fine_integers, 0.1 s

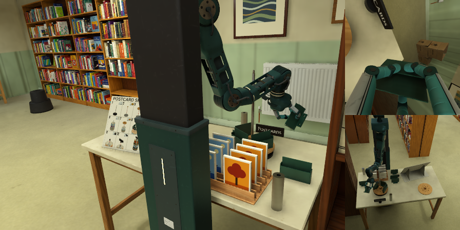R 509 -204 900, 60 -33 -73, 37 -69 62, 17, tips 0 -14 149, 11 6 150, -20 12 153. Base. Camera -695 -528 1333, 70 63 -32, 64 -76 -8
50909,-20393,90011,23811,7797,6833,1697,0,-1393,14890,1124,649,14990,-2030,1172,15262,0,0,0

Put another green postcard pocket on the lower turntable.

51103,-19330,89778,25493,4387,6972,225,0,-672,14613,-152,-106,14187,39,-68,14155,14,0,5
